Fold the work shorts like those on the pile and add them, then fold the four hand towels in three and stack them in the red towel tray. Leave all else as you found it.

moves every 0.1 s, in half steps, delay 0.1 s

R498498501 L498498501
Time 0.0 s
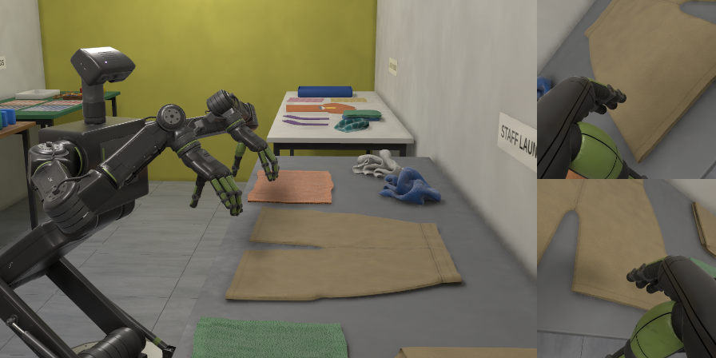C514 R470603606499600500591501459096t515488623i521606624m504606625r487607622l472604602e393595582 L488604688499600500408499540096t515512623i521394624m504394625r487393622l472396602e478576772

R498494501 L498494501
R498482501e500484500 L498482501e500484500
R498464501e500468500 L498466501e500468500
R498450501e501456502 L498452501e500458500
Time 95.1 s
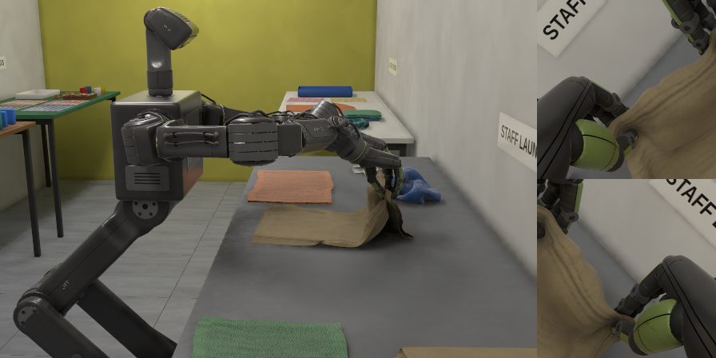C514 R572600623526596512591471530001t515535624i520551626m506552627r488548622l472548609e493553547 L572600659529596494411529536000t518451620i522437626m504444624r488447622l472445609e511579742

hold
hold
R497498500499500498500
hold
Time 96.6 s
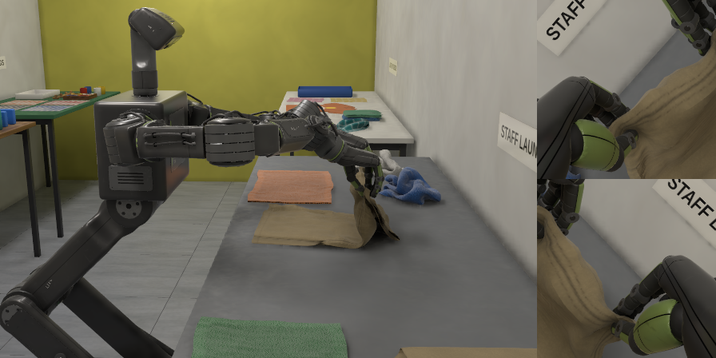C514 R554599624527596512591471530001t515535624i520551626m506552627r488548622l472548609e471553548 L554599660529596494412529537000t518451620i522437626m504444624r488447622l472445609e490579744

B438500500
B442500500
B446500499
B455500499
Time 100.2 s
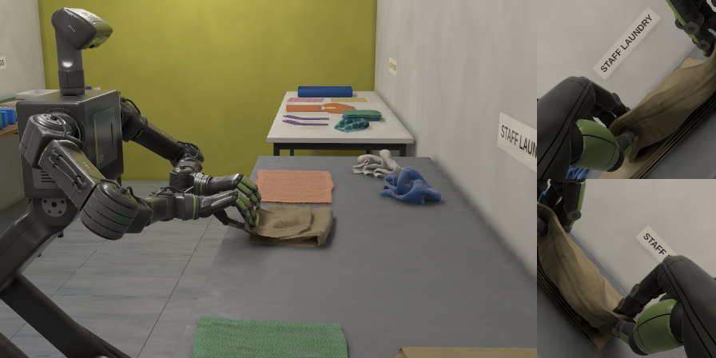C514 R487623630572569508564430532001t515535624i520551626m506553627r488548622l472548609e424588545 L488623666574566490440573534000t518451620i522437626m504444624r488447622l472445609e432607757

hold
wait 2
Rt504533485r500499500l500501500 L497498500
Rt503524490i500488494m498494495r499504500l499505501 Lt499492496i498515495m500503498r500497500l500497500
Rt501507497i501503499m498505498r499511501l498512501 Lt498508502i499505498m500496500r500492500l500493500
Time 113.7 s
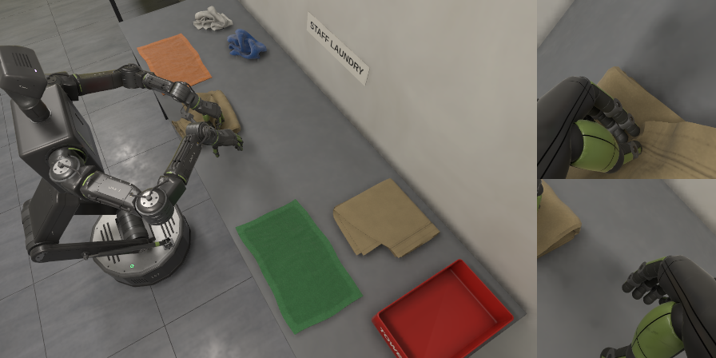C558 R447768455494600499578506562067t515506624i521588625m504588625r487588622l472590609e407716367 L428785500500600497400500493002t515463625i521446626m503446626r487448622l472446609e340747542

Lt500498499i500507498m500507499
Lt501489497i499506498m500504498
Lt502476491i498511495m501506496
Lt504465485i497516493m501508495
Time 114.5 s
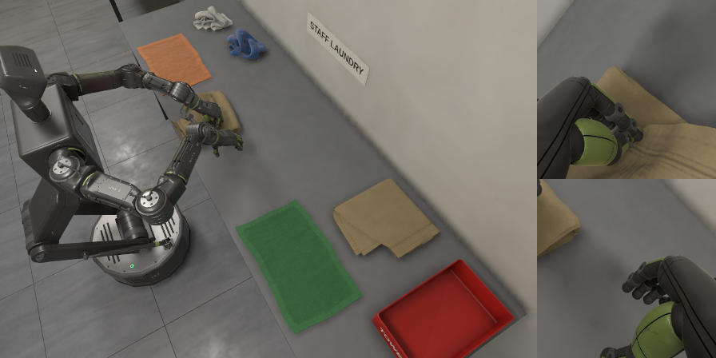C558 R447768455494600499578506562067t515506624i521588625m504588625r487588622l472590609e407716367 L428785500500600497400500493000t513449621i522453624m503448625r487453621l472451609e340747542

hold
hold
L492492501499500496500
L486484502499500492500
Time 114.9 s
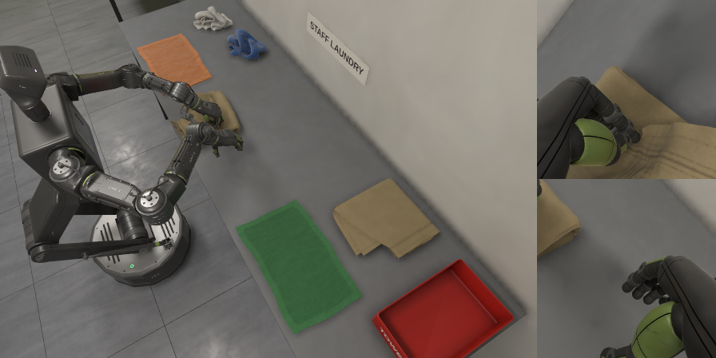C558 R447768455494600499578506562067t515506624i521588625m504588625r487588622l472590609e407716367 L428785500501600497400501493000t511449621i520453624m503449625r487453621l472451609e339747543

L478476503499500490500
L474468504498500486500
L472464502498500484500
L474464502498500486500
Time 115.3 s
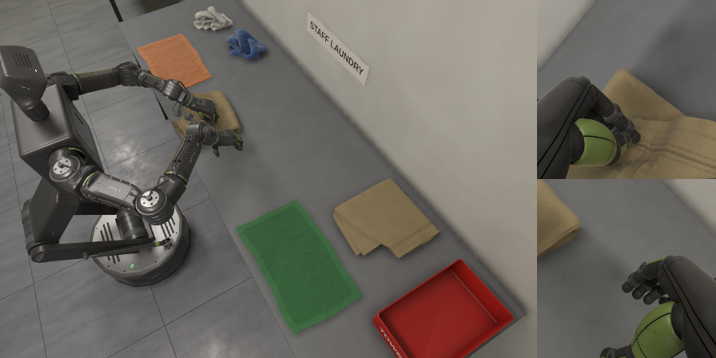C558 R447768455494600499578506562067t515506624i521588625m504588625r487588622l472590609e407716367 L423779500511599496401510493000t511449621i520453624m503448625r487453621l472451609e334748548

L478472503498500488500
L484482502499500492500
L492490501t507480489i500512494r500498500l500499500
L496494501r500496500l500496500
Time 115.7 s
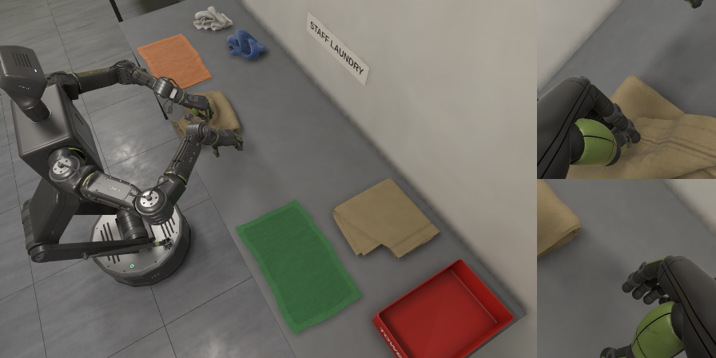C558 R447768455494600499578506562067t515506624i521588625m504588625r487588622l472590609e407716367 L421775501517599495402516493000t511449621i520453624m503448625r487453621l472451609e331748550

hold
L498498500t506485493i501509496m502508497
Lt504493497i502504499m501505499
Lt503502500i502499501m501502500
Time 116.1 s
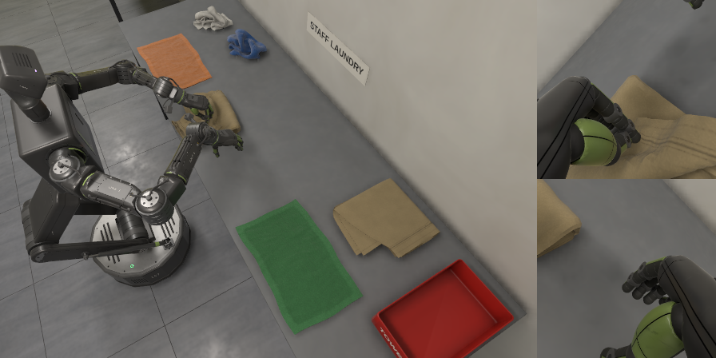C558 R447768455494600499578506562067t515506624i521588625m504588625r487588622l472590609e407716367 L421775501516599495402516493000t513449621i522453624m503449626r487449621l472447609e331748550

Lt500507501i501497501m500501500
hold
hold
Lt500502500
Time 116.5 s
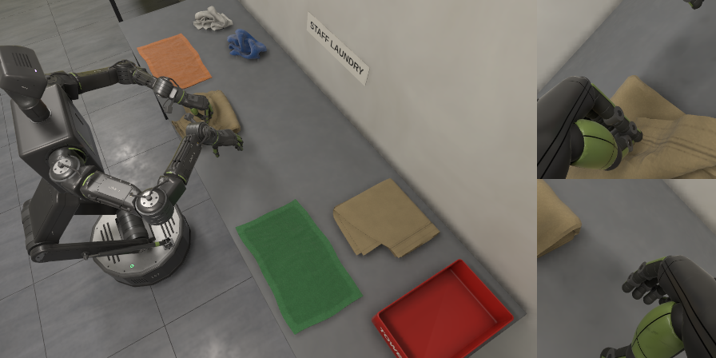C558 R447768455494600499578506562067t515506624i521588625m504588625r487588622l472590609e407716367 L421775501516599495402516493000t512453621i522454624m503450626r487449621l472447609e331748550

Lt500503500i502495501m500499500
L502498500500500502500t499510501i503490502m499493501r500494501l499494501
L506498499501500504500t499522502i503479504m498482502r500489501l499488501
L510496499499502506500t499530502i503474504m498476502r500479501l500480500
L512496498499504508500t500523501i501475502m500485500r500484500
L514498500501502510500t501512501i500485500m502489499l501491499
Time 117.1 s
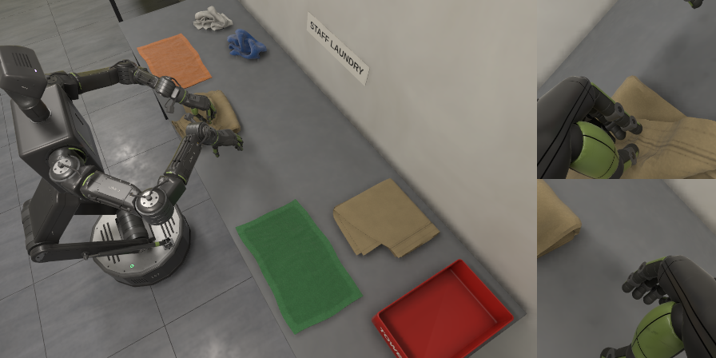C558 R447768455494600499578506562067t515506624i521588625m504588625r487588622l472590609e407716367 L423775500512599495401512494027t511476622i525437629m501431627r487434622l471432610e334746549

L518498499502502512500i499489499m500495499r500493499l501494499
L520498499502504514500t502501501i498492498m501497499
L522498499502506516500i498495498
L522498499501506518500t502499500i499496498r500499500
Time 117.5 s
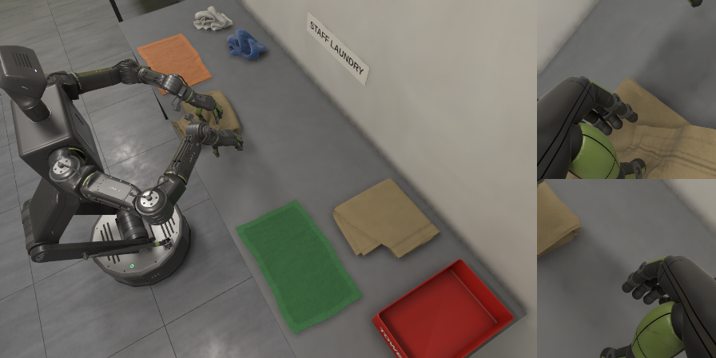C558 R447768455494600499578506562067t515506624i521588625m504588625r487588622l472590609e407716367 L427775500502600496400502496044t513483623i523424628m502424626r487425621l472423609e340742544

L522498497501504520500i499501498m501500500l500499500
L520498497503504520500t501499501
L518498499503506520500
L516500500501506520500t501499501i499501500m501501500
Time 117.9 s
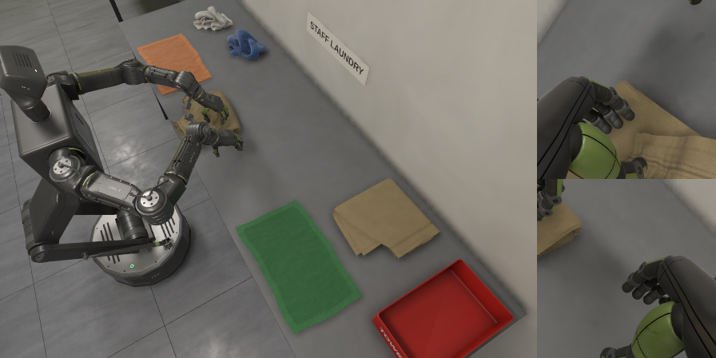C558 R447768455494600499578506562067t515506624i521588625m504588625r487588622l472590609e407716367 L431775499486599497401486500043t514482624i522424626m503424626r487424622l472422609e348737536

L512500498501506520500
L508502499502506518500
L506502499502504516500
L502504500502504514500e516478468
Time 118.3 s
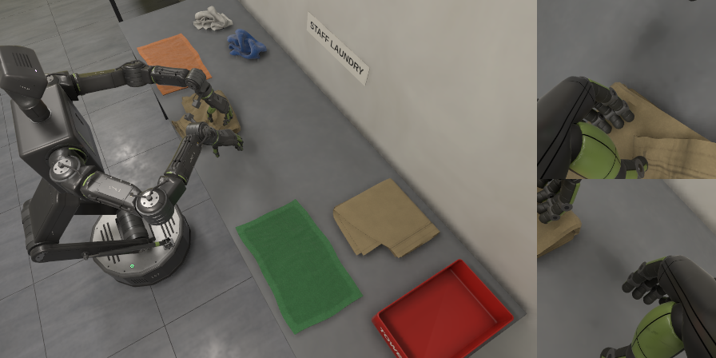C558 R447768455494600499578506562067t515506624i521588625m504588625r487588622l472590609e407716367 L434776499473596499404473504041t515481624i521425626m504425626r487424622l472422609e353733529

L498506500501504508500
L498514502e505490493
L498522500
L498522502500498500500
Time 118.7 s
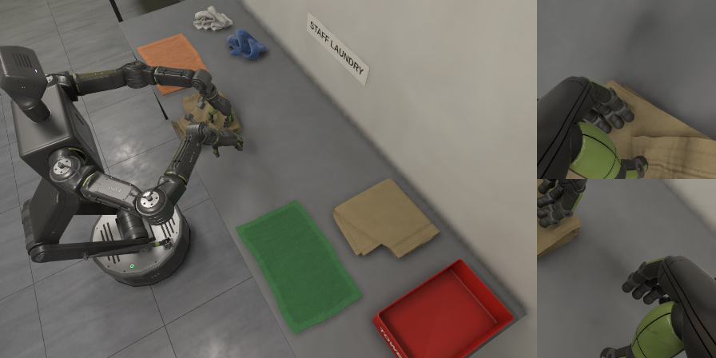C558 R447768455494600499578506562067t515506624i521588625m504588625r487588622l472590609e407716367 L434779499466594501406466507041t515481624i521425626m504425626r487424622l472422609e355730525

L496520501
L496510501e500498500
hold
hold
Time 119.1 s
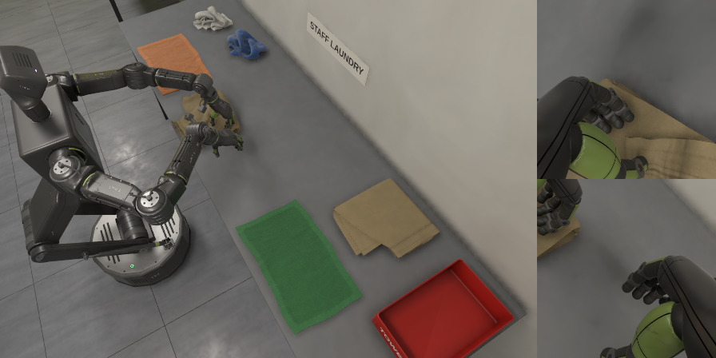C558 R447768455494600499578506562067t515506624i521588625m504588625r487588622l472590609e407716367 L434782499466594501406466506041t515481624i521425626m504425626r487424622l472422609e355731525

L498498500
hold
hold
L488498502
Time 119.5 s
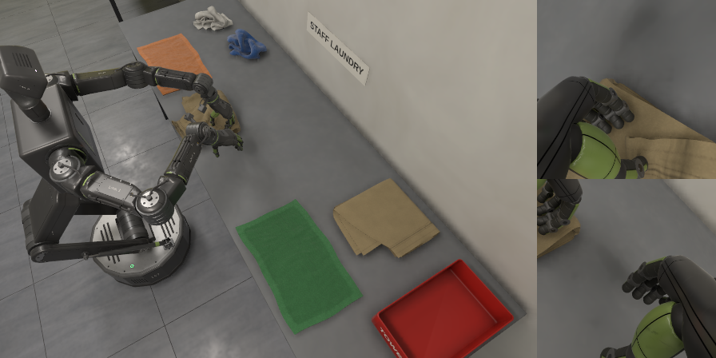C558 R447768455494600499578506562067t515506624i521588625m504588625r487588622l472590609e407716367 L434782499466594500406466506041t515481624i521425626m504425626r487424622l472422609e355731525

L478498503
L472498504
L470498504
L466498505
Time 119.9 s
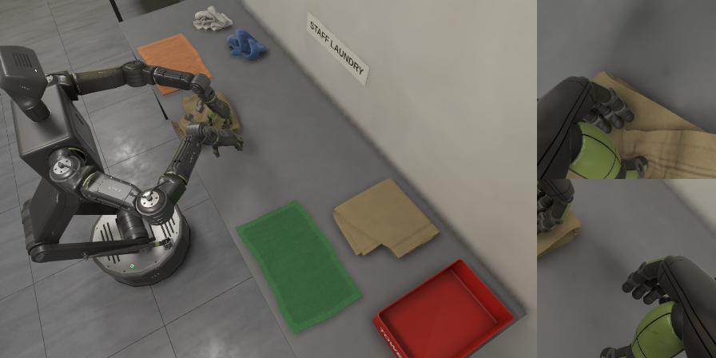C558 R447768455494600499578506562067t515506624i521588625m504588625r487588622l472590609e407716367 L431782499466594501406466506041t515481624i521425626m504425626r487424622l472422609e353732529

L464498505
L462500505
L460500506
L460498506
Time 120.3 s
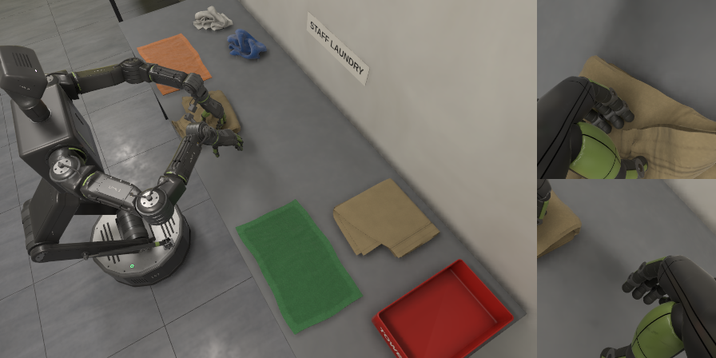C558 R447768455494600499578506562067t515506624i521588625m504588625r487588622l472590609e407716367 L423783500466594500406467506041t515481624i521425626m504425626r487424622l472422609e347734538

L460498506
L462498505
L462498503498502502500
L466498503
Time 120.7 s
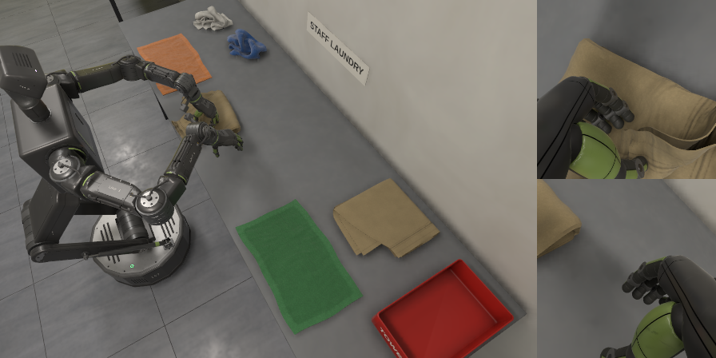C558 R447768455494600499578506562067t515506624i521588625m504588625r487588622l472590609e407716367 L416783501467594501406467506041t515481624i521425626m504425626r487424622l472422609e343736543

L470498504
L474498504
L478498503
L484498502
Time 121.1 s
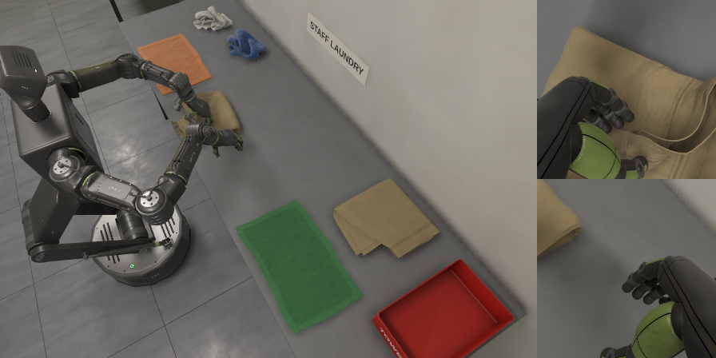C558 R447768455494600499578506562067t515506624i521588625m504588625r487588622l472590609e407716367 L409782502466594500406466507041t515481624i521425626m504425626r487424622l472422609e339737548

hold
hold
hold
L488500504
L479500507
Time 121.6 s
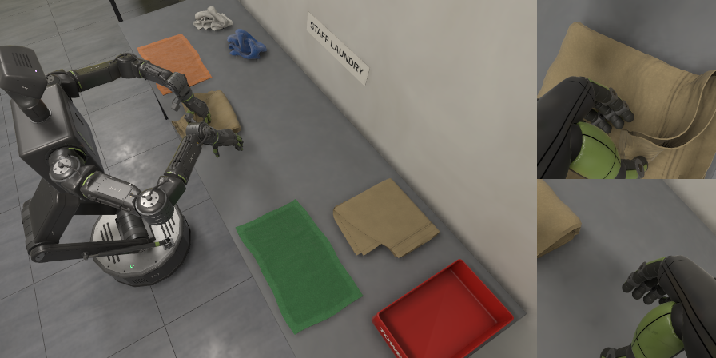C558 R447768455494600499578506562067t515506624i521588625m504588625r487588622l472590609e407716367 L408782502466594500406466507041t515481624i521425626m504425626r487424622l472422609e338737548

L473500508
L473498508
L471498506502500500500i500500499
L469500508
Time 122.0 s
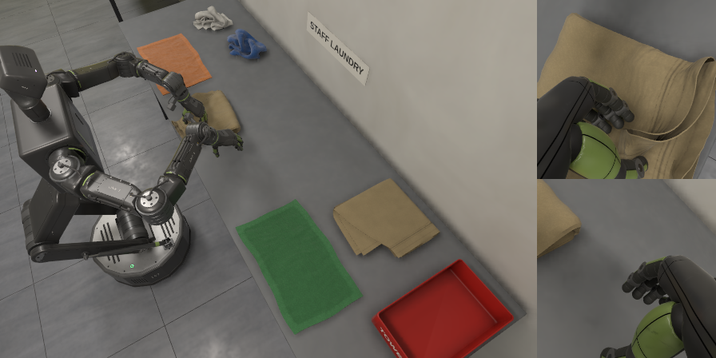C558 R447768455494600499578506562067t515506624i521588625m504588625r487588622l472590609e407716367 L402783504466594500406466507041t515481624i521425626m504425626r487424622l472422609e334738552

L467500509e480496519
L463500509
L461498509
L459498510
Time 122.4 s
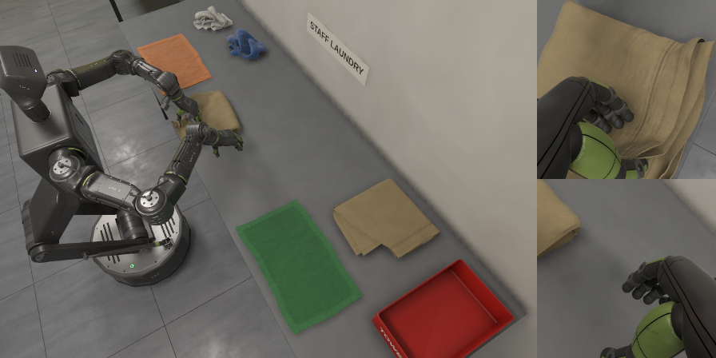C558 R447768455494600499578506562067t515506624i521588625m504588625r487588622l472590609e407716367 L395783505466594501406466507041t515481625i521425625m504425626r487424622l472422609e329738556

L459498510
L457500510
L457500510
L459498510
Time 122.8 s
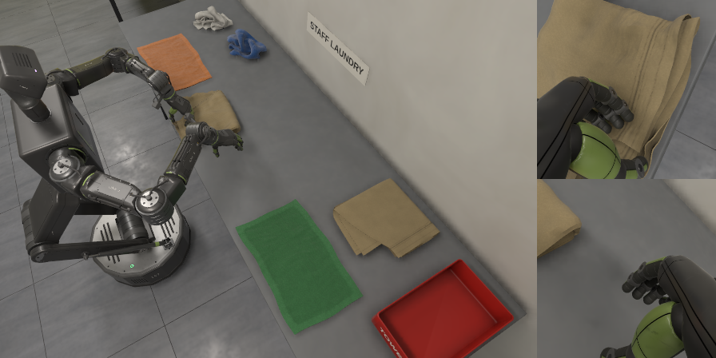C558 R447768455494600499578506562067t515506624i521588625m504588625r487588622l472590609e407716367 L386783507466594501406466507041t515481625i521425625m504425626r487424622l472422609e322738561

L461498507
L463498507
L465498507
L469498506
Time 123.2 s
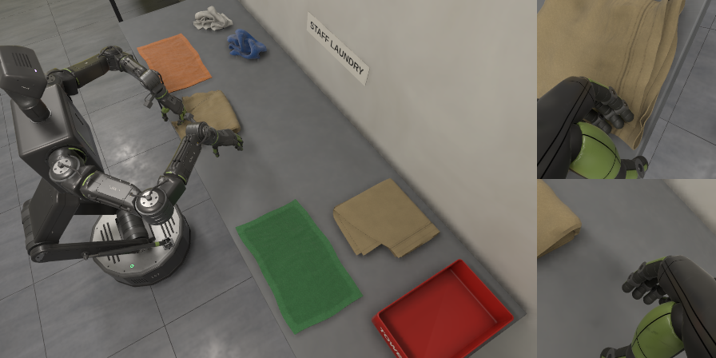C558 R447768455494600499578506562067t515506624i521588625m504588625r487588622l472590609e407716367 L379783509466594501406466506041t515481625i521425625m504425626r487424622l472422609e318739563

L471498506
L473498506
L475498506
L477498505
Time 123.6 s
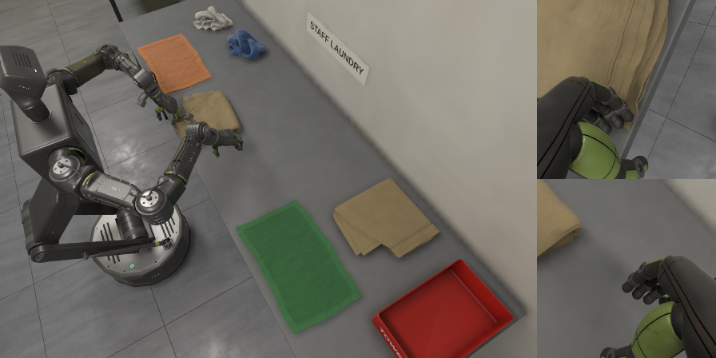C558 R447768455494600499578506562067t515506624i521588625m504588625r487588622l472590609e407716367 L372783510466594501406466507041t515481625i521425625m504425626r487424622l472422609e311739566

hold
L494500501
hold
hold
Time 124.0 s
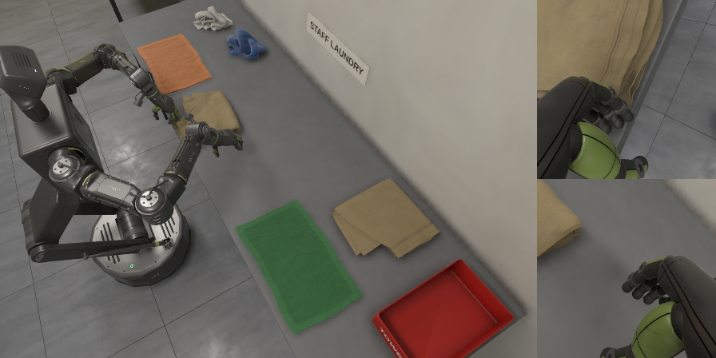C558 R447768455494600499578506562067t515506624i521588625m504588625r487588622l472590609e407716367 L370783511466594501406466507041t515481625i521425625m504425626r487424622l472422609e310739567

hold
R497496508502502500500t500502500i500499500r500499500l500499500 L503488506500498498500t500506500i500494501m500494500r500494500l500494500
R496496517502504502500t500506500i500497500m500498500 L510478511499496496500t500512500i500489501m500488500r500489500l501491501
R497498523500504502500t500501500i500499500m500499500 L512472516499494494500t500511500
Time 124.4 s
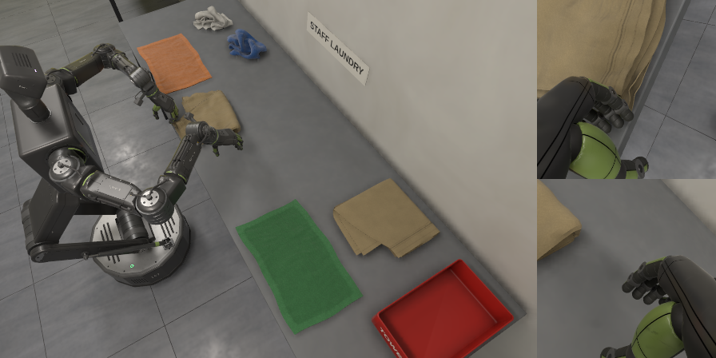C558 R446767457493600500579505561065t515507624i521587625m504588625r488588622l472589609e407716369 L371781512467594500406467505051t515486625i521420626m504420626r487419622l472416610e310738567

R497498525500506502500m500499500 L515468518499494492500
R498498529500508502500 L519464520497494492500l500498499
R497498535500508502500e511490535 L525464523497494490500
R496498543500506502500 L536474525499494490500l499497499e502488502
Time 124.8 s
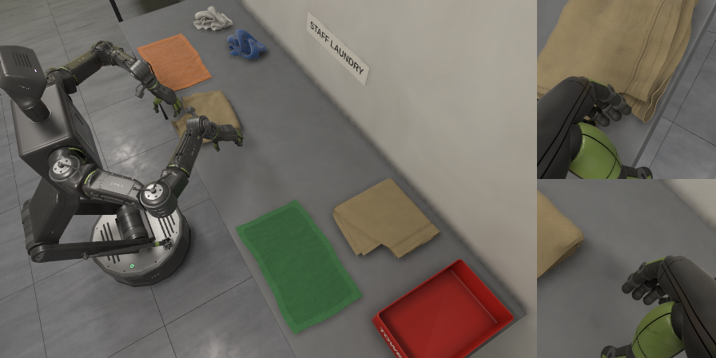C558 R446768463491600500582507557064t515507624i521586625m504587625r488587622l472589609e409716375 L376774516473596497404473501064t515493625i521414626m504413626r487413622l473414610e309735568

R498496547500504500500 L544486528499494490500e506490499
R499496551500502500500 L557492532499496490500
R498500555 L566498537499498492500l499496499
R498500559 L578498540501498492500
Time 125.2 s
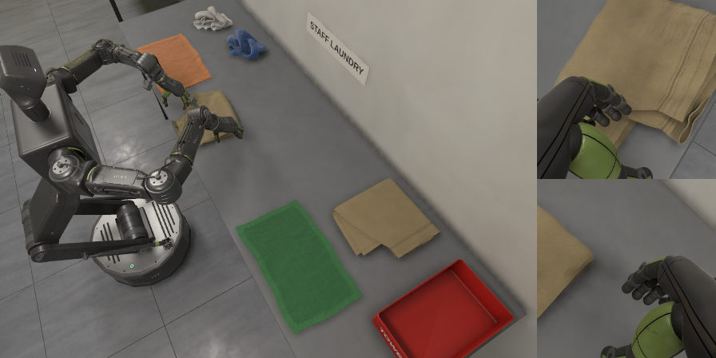C558 R446768475491600500583507555064t515507624i521586625m504587625r488587622l472589609e412715386 L389773524479598495402479499064t515493625i521414626m504413626r487413622l473412610e312734567

R498502559 L585498543501496490500l499498499
R500504557 L587496544501496490500
R500506557 L589496544501498490500l500501500
R500508557 L585496543501498490500
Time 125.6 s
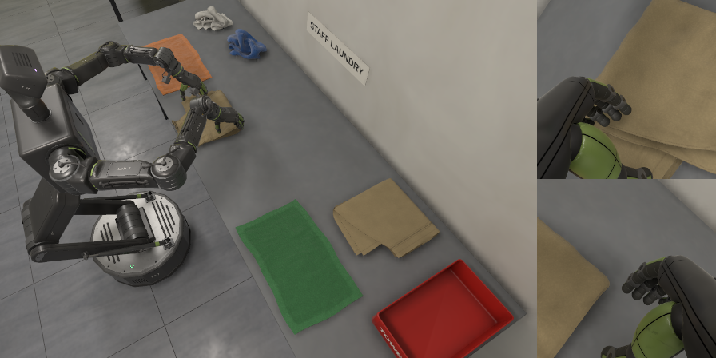C558 R446769488491600500583508555064t515507624i521586625m504587625r488587622l472589609e413716398 L408773533485599495401485497064t515493625i521414626m504413626r487413622l472411609e321734563

R500508555 L576498540501498490500
R499508549 L567498535501498490500e541494474
R498508545 L556498528499496492500e535490477
R499510538 L546498524501498494500
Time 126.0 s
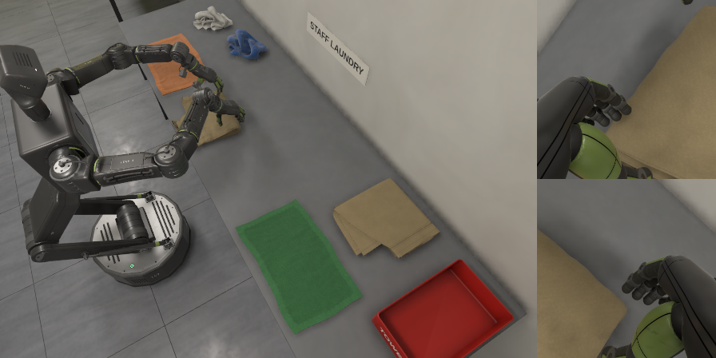C558 R447771499491600500583507555064t515507624i521586625m504587625r488587622l472589609e412717410 L424773542491599494401491495064t515493625i521414626m504413626r487413622l472411609e330733557

R501510534 L535502517501500496500
R500514528 L528510512
R499520524 L522518511500498498500
R499522520 L518522510
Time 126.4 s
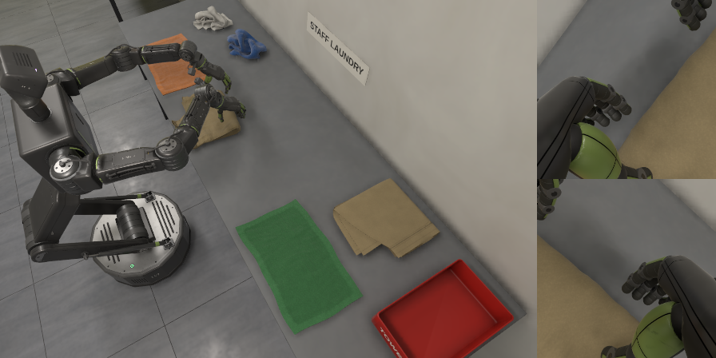C558 R447775506491600500583507555064t515507624i521586625m504587625r488587622l472589609e411720417 L431776545493600494400492494064t515493625i521414626m504413626r487413622l472411609e335733553

R498520516 L513520506
R499510508
L500500498
hold
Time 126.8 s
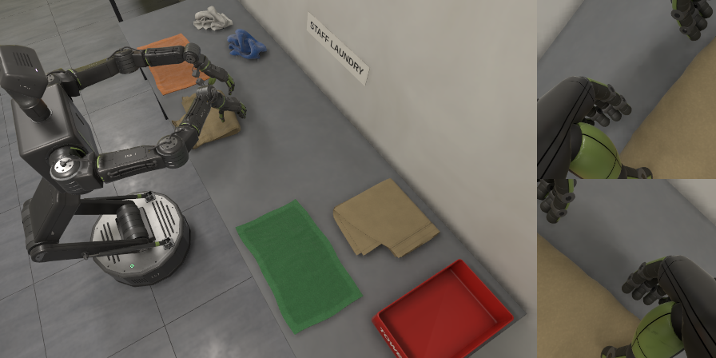C558 R447778508491600500583507555064t515507624i521586625m504587625r488587622l472589609e410722420 L433779546493600494400493494064t515493625i521414626m504413626r487413622l472411609e336734551

L498498498
hold
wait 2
L499496496
hold
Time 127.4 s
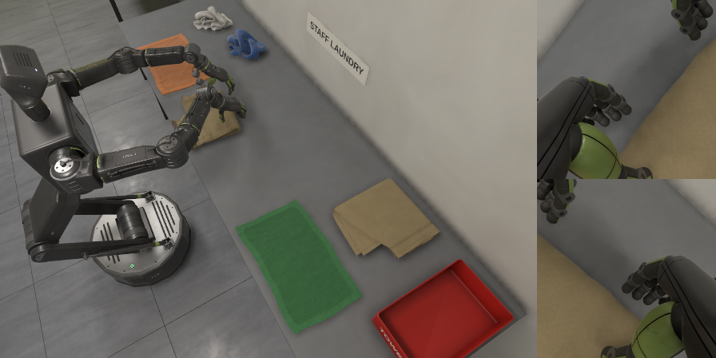C558 R447778508491600500583507555064t515507624i521586625m504587625r488587622l472589609e410722420 L433779546493600494400493494064t515493625i521414626m504413626r487413622l472411609e336734551

hold
hold
R500506498 L498504498
R500514498502502500500 L497512496
R500522500e499510508 L495520497502502500500
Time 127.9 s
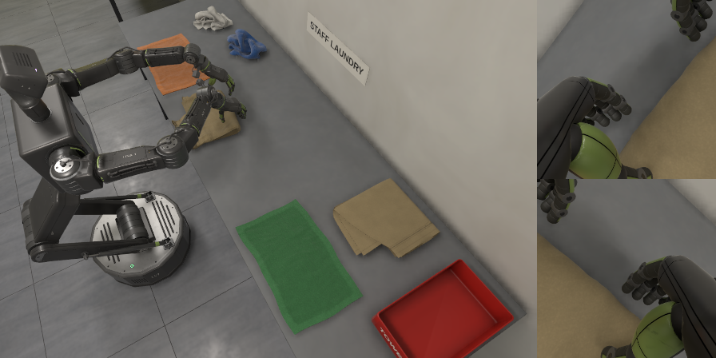C558 R447780508491600501584507555064t515507624i521586625m504587625r488587622l472589609e410723420 L433780546493600494400492494064t515493625i521414626m504413626r487413622l472411609e336735551

R500526500e497508508 L495522497502502498500e498510500
R500520500 L496522499e498508498
R500514498 L498512498
L497510496
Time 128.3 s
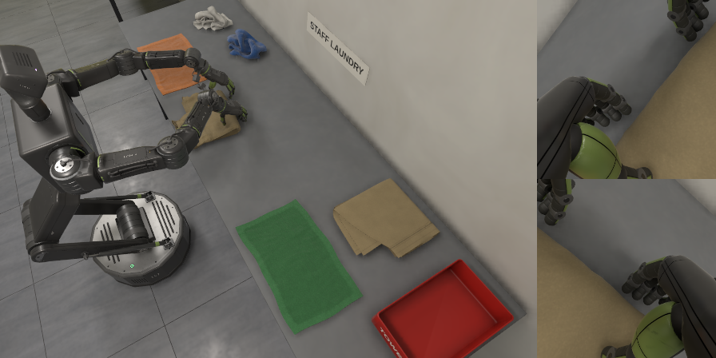C558 R447785508491600501584507554064t515507624i521586625m504587625r488587622l472589609e410724421 L432785546494600495400493495064t515493625i521414626m504413626r487413622l472411609e335737551

hold
hold
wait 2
R498502498 L498500498
R498504498 L498504498
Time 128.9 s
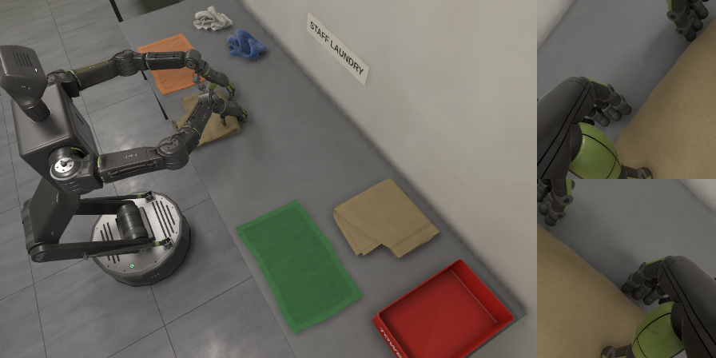C558 R447785508491600501584507554064t515507624i521586625m504587625r488587622l472589609e410724421 L432785546494600495400493495064t515493625i521414626m504413626r487413622l472411609e335737551

R498506498 L498506498
R498506498 L498506498
R498506498 L498506498
R498506498 L498506498
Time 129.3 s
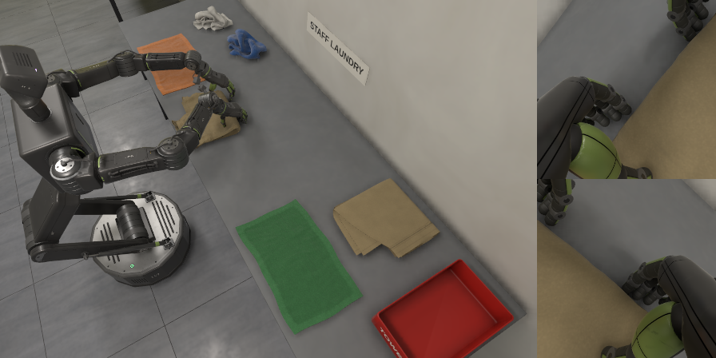C558 R447787508491600501584507554064t515507624i521586625m504587625r488587622l472589609e409725421 L432787546494600495400493495064t515493624i521414626m504413626r487413622l472411609e335738551

R498506498 L497506496
R498506498 L497506496
L498506498
hold
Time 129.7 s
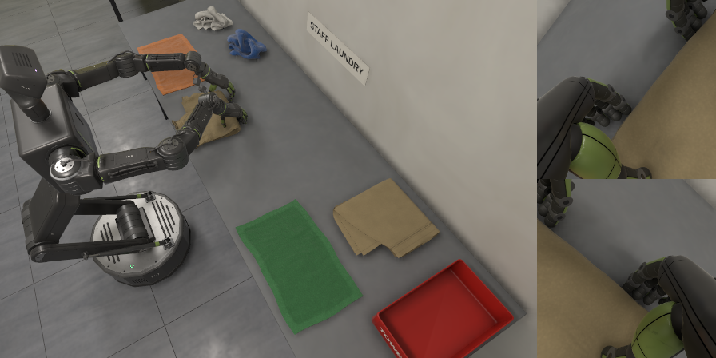C558 R447787508491600501584507554064t515507624i521586625m504587625r488587622l472589609e409726421 L432788545494600495400493495064t514493624i521414626m504413626r487413622l472411609e335739551

Rt501500500
Lt502500500
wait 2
R496506499t500505500i500495500m500495500r500495500l500494500 L496506499t501495500i500502499m500505499r500505500l500506500
R494506497 L494506499
R491506495t500506500i500495500r500495500l500495500 L492504497500500500500t501495500i500503500m500505500r500505500l500505500
